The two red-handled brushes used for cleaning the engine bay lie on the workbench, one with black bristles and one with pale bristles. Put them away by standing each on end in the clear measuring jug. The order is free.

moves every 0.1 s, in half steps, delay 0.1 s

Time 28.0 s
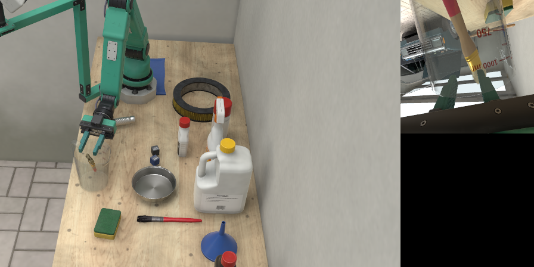C543 R433807552478518404598500478037

hold
R506490524
R512478546502500498500
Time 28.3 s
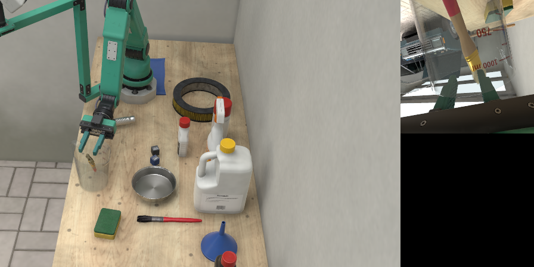C543 R433807552478518404598500478037

R522470548512500488500
R528470532524500476500
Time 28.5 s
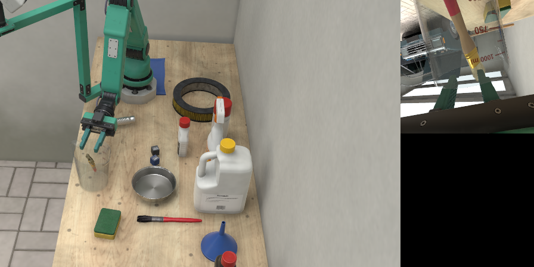C543 R435804557479519404598499478037

R534474508534502466500
R536480492538504460500
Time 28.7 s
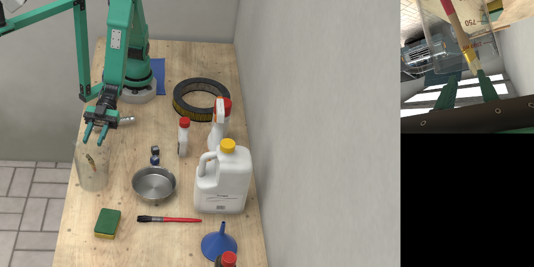C543 R437802559481528406597493478037

R536482482542506458500
R538482478544510458503
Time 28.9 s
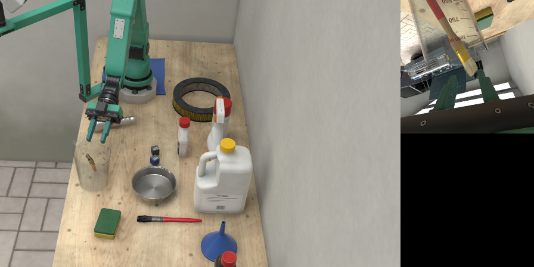C543 R441800558484542410595483475037

R546484472544514458500
R552490466544518456500
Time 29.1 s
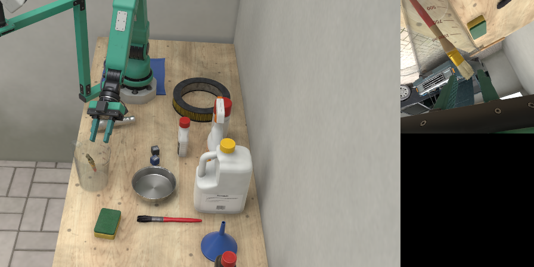C543 R444798556488555418591474469039

R566498456540524452495
R576508444536530450500
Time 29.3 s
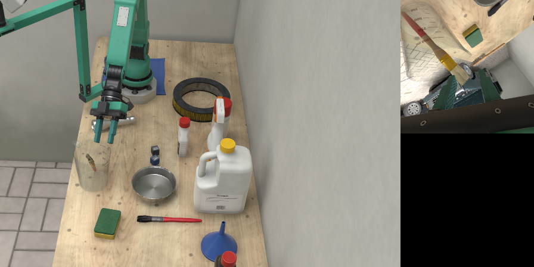C543 R447797553491564424587468462040

R586520433530536450500
R590534427526540452500
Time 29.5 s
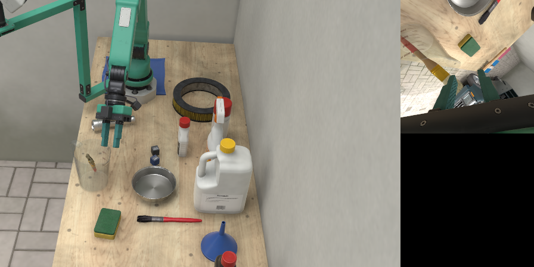C543 R454798548495574433577459450035

R588546427526542456500
R586558429528542462500
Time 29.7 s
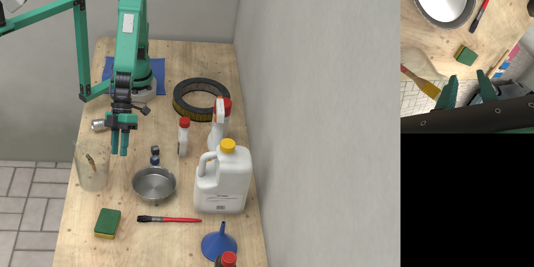C543 R463801540500581441559452435035

R582566434534542468500
R578574438536542474500
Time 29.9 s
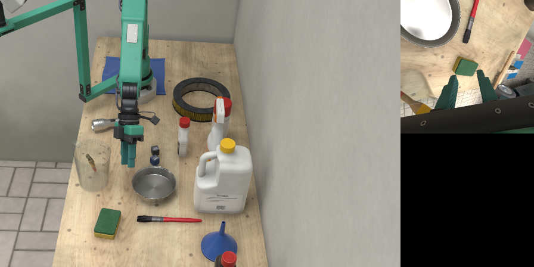C543 R471807533503586449544453423035

R570574444536540480500
R562570450534538486500
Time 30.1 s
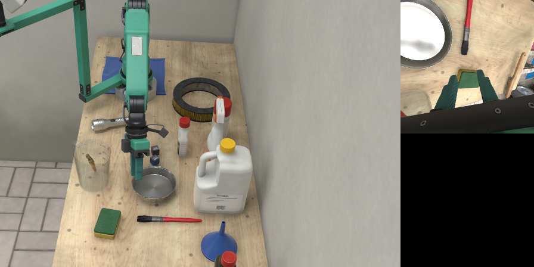C543 R478814527504591459529460413035

R554570454532536490500
R550578458528532494500
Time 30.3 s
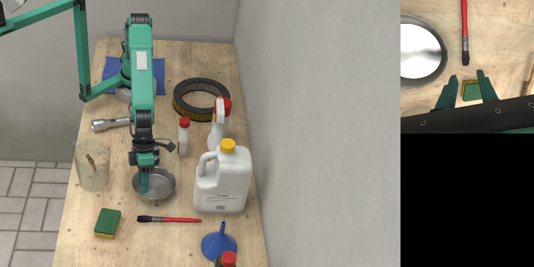C543 R483820523504595469517469406035

R538582466522524496500
R522574478512514498500
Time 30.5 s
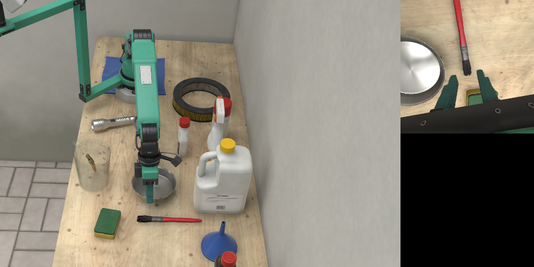C543 R487827519503598478507478403035

R508554490
R502530496
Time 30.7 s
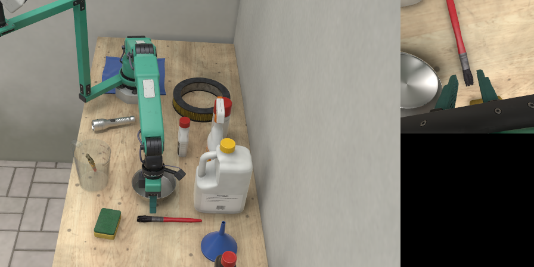C543 R489834517503598482503482402035

hold
hold
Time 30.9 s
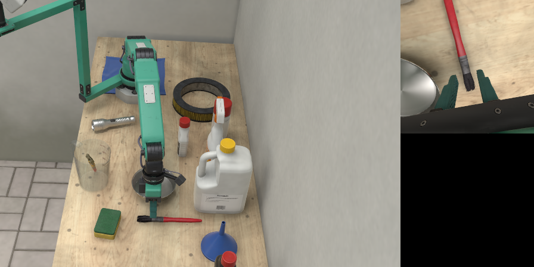C543 R489836517503598481502481402035

hold
hold
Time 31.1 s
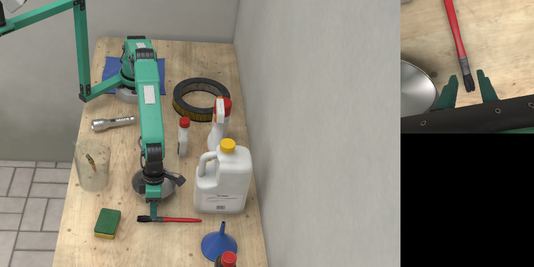C543 R489837517503598481502481402035

R502516498
R504532496
R504540496
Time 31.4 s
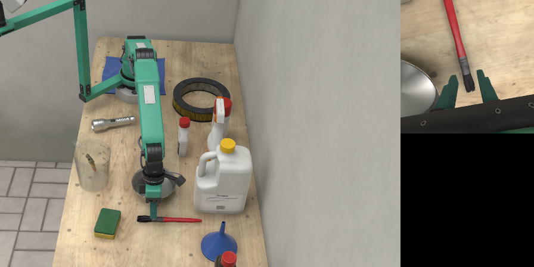C543 R489838517503598481502481402035

R502534496
R500522498
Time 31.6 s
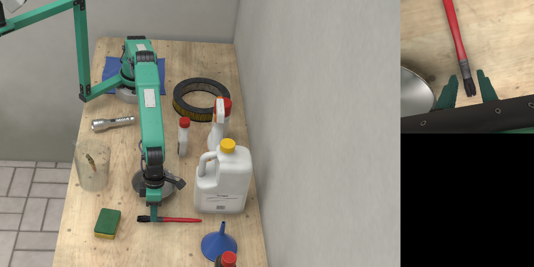C543 R489841517503598481502481402035

R500512498
hold
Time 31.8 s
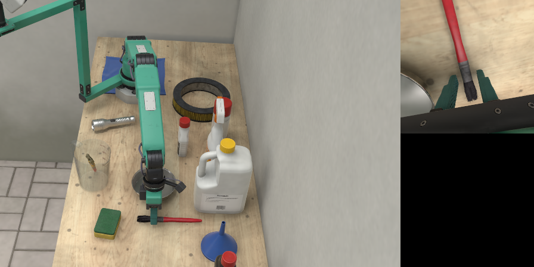C543 R490844516503598481502481402035

hold
hold
R500502500500498500465
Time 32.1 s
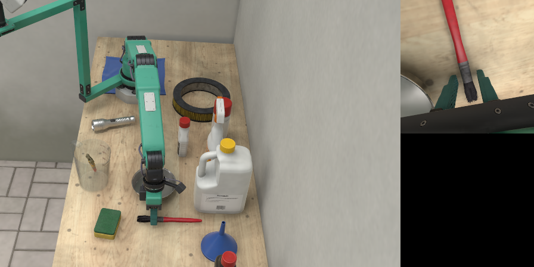C543 R490844516503598481502481402035

hold
hold
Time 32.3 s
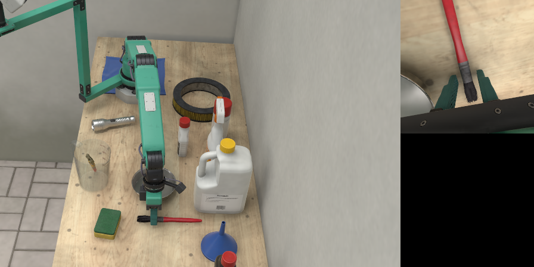C543 R490844516503598481503481402018

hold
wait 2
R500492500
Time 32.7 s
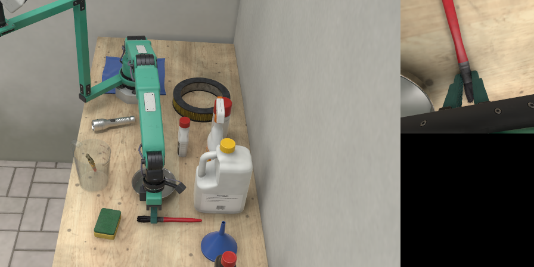C543 R490844516503598481503481402017

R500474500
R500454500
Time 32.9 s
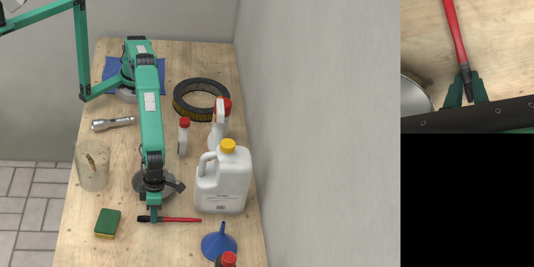C543 R490843516503598481503481402017

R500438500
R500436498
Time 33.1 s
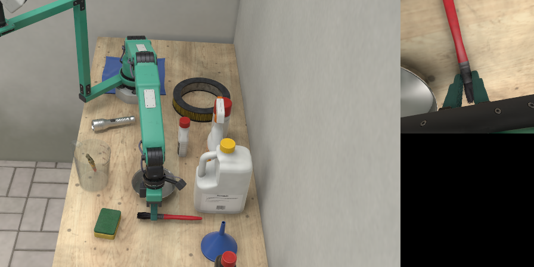C543 R490837516503598481503481402018

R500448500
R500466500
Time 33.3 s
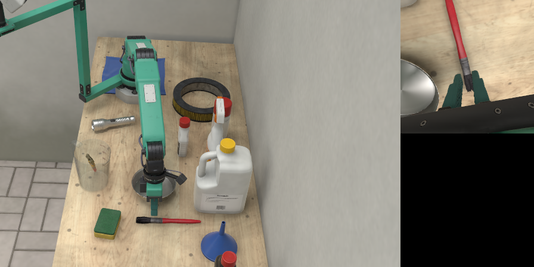C543 R490832516503598481503481402018

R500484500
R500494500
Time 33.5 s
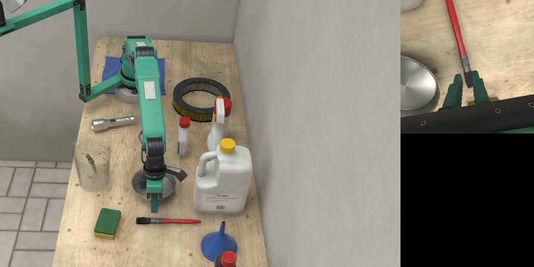C543 R490830516503598481503481402018

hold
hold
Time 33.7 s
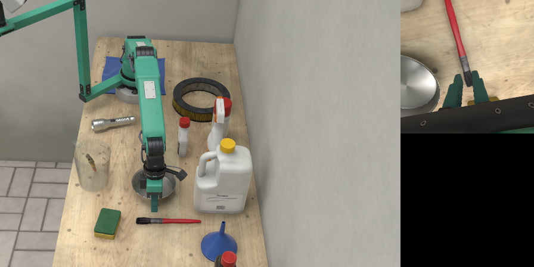C543 R490830516503598481503481402018

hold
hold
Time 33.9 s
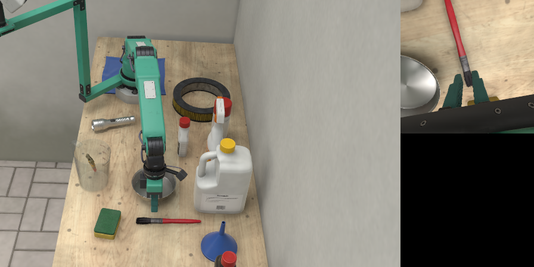C543 R490830516503598481503481402000

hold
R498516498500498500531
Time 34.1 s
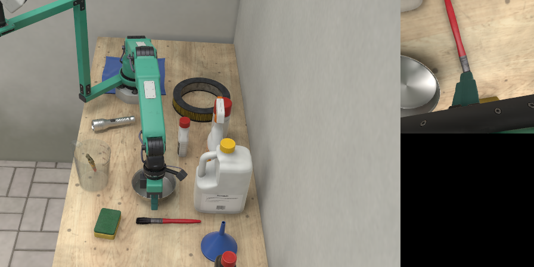C543 R490830516503598481503481402000

R498530494500496500535
R496538494500496502500
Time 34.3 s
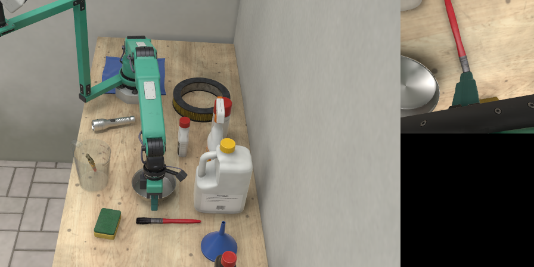C543 R489832516503598481504481402010

R498534494500496500500
R498522496
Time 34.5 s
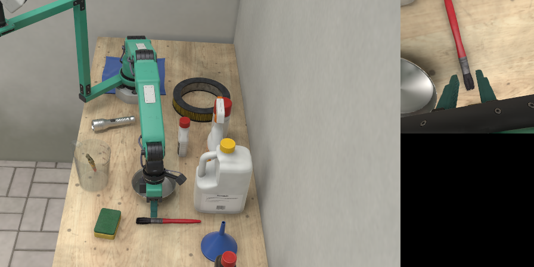C543 R489835515503598481506481402035

R500510498500498500500
hold
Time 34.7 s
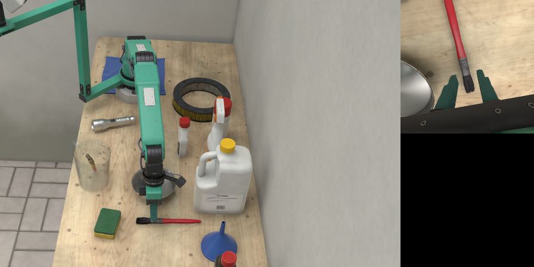C543 R489837515503598481506481402035

hold
R500500500
R500502500
R498516498
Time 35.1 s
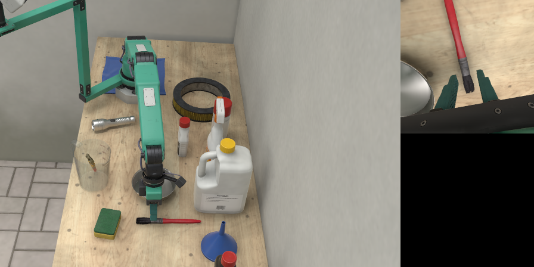C543 R489836515503598481507481402035

R498532498500502500500
R498538498
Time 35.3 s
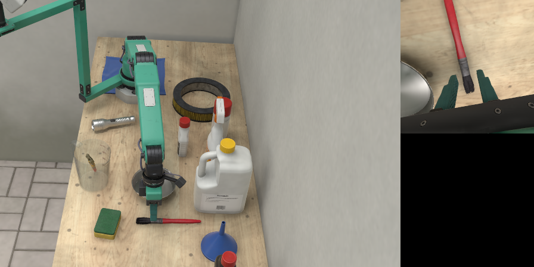C543 R489837515503598481507481402035

R500536498
R500524498
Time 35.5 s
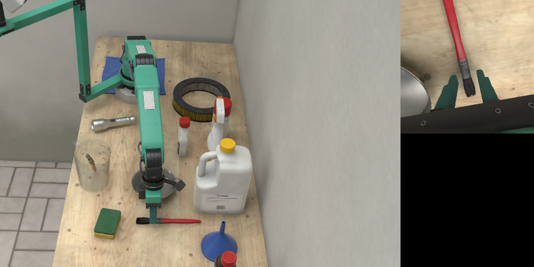C543 R489842515503598481506481402035

R500512498
hold
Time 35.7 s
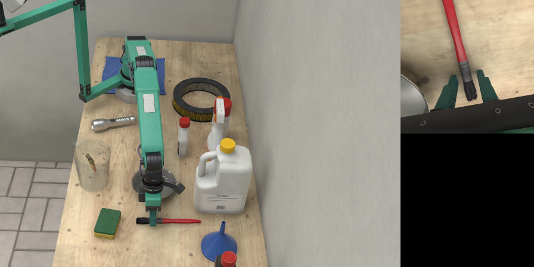C543 R489844514503598481506481402035

hold
R500502500500500500465
hold
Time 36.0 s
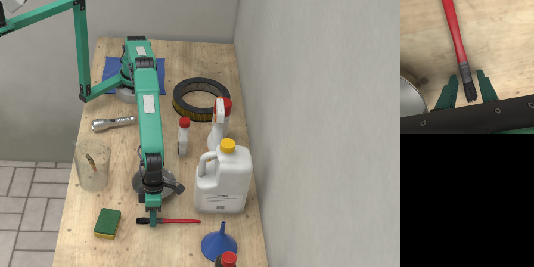C543 R489844514503598481506481402035

hold
hold
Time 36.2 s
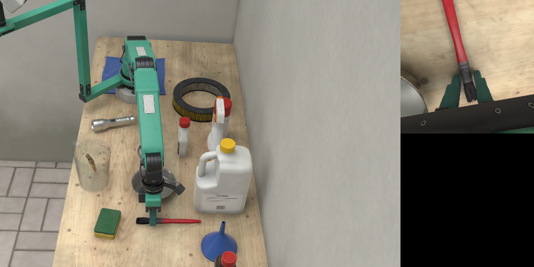C543 R489844514503598482506481402017

R500498500
R500482500
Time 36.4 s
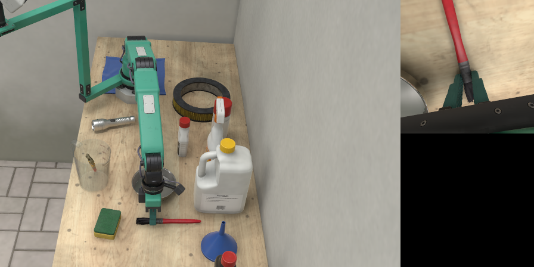C543 R489844514503598481506481402017

R500464500
R500444500
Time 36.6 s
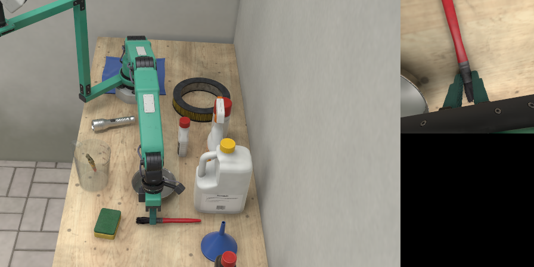C543 R489841514503598481506481402017

R502436500
R500442500
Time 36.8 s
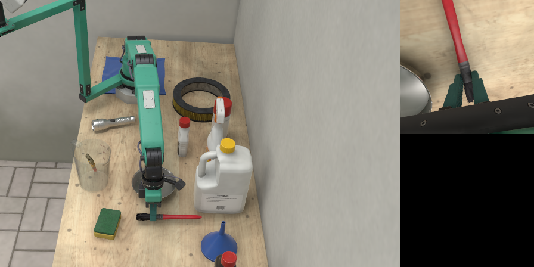C543 R489836514503598481506481402017

R500456500
R500474500
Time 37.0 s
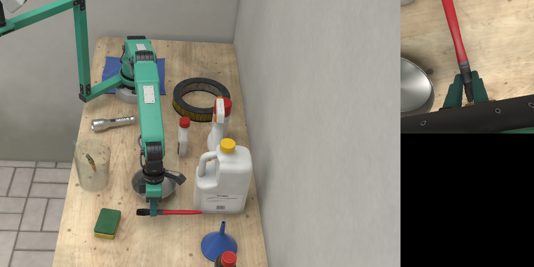C543 R489831514503598481506481402017

hold
hold
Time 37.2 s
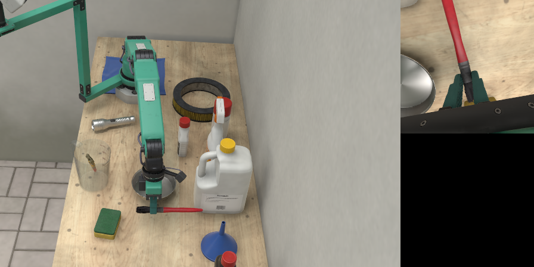C543 R489830514503598481506481402017

hold
R484478498490496500500
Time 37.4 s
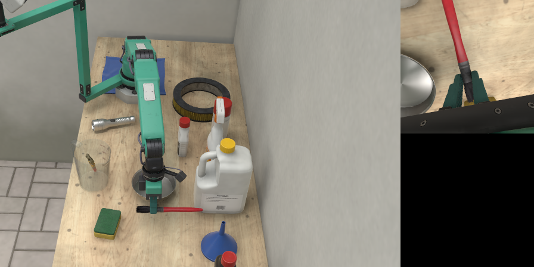C543 R489830514503598481506481402017

R468454494480492500500
R450426494470484502500
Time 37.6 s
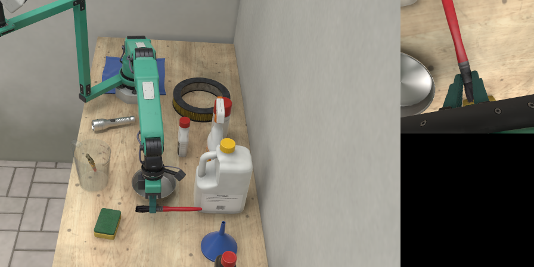C543 R486826514503597476508476403017

R442410496464478506500
R436398500458474510500
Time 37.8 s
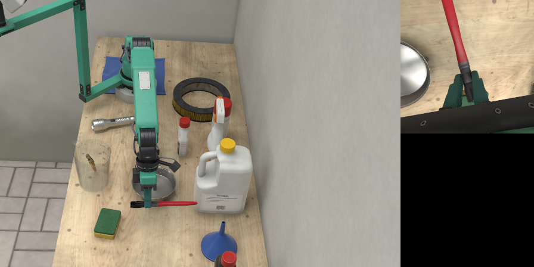C543 R481818514504594466515466407017

R438392506456470516500
R442392514456466522500
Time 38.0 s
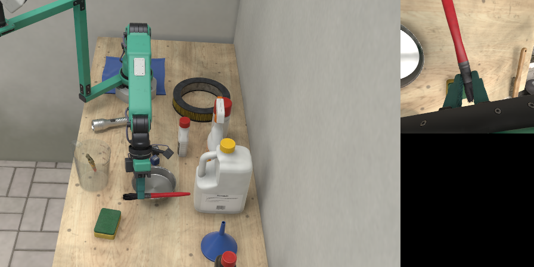C543 R476808514504588453525454415017

R450392520456462528500
R456396528456460532500
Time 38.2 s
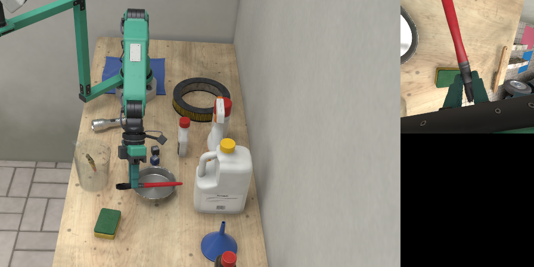C543 R472801515503583444535447423017

R462400532458462538500
R462406538460462542500
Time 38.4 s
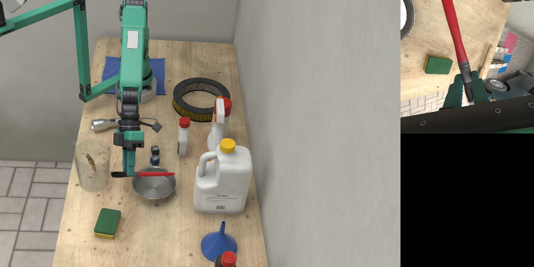C543 R468789519502572431554441440017

R460414540462464546500
R454424544462468550500
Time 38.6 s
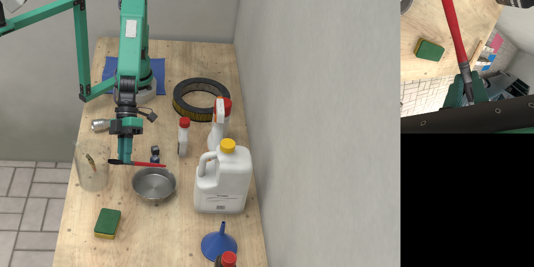C543 R465783521501566425565442450017

R446432546464472554500
R438442548464476558500
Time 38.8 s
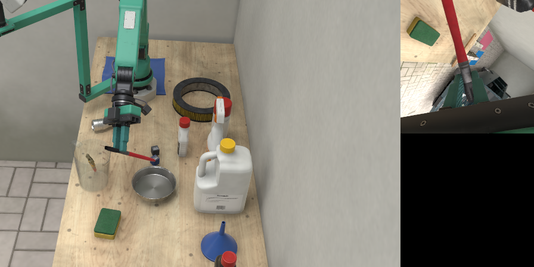C543 R460774527498554416581452467017

R432450550466480562500
R426462552470486564500
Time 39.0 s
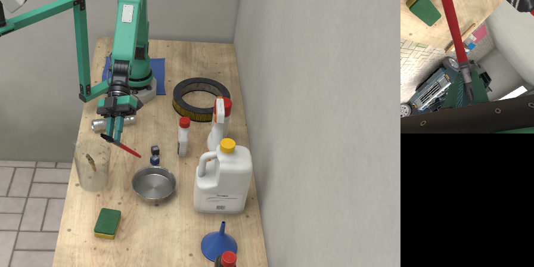C543 R454770531495544410591465478017

R424470550474492562500
R434480542480496552500
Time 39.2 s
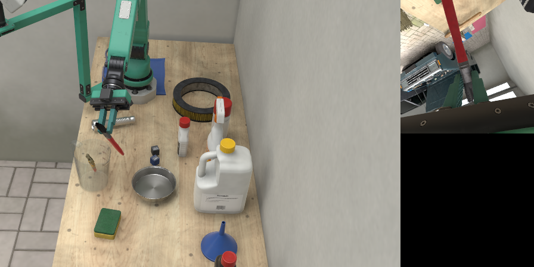C543 R447766536490534407597483484017

R448488532486500540500
R468494518492500524500
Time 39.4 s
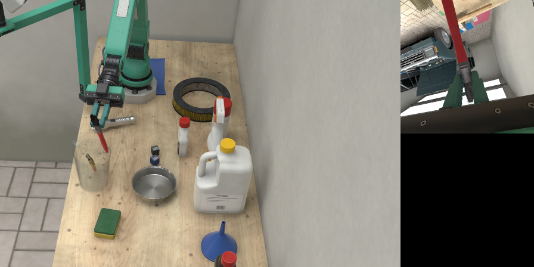C543 R442765540486528405599496485017

hold
R494500502
